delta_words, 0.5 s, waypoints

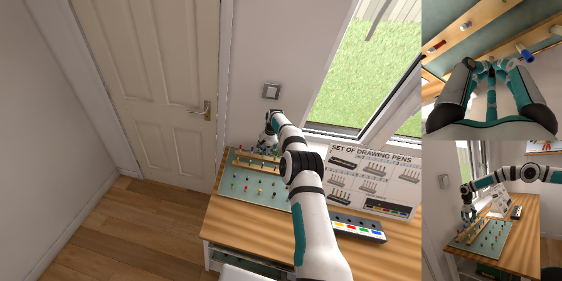R 314 757 727, 2 100 6, 13 -6 99, 19, tips 0 -17 146, 16 -5 147, 10 14 147, -10 14 147, -16 -5 147. Base. Camera 845, 0 68 73, 100 0 0

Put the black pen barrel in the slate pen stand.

R down 3 tipaway 0 close 19t500506499i492503499m496494499r504494499l507502499 B501500500
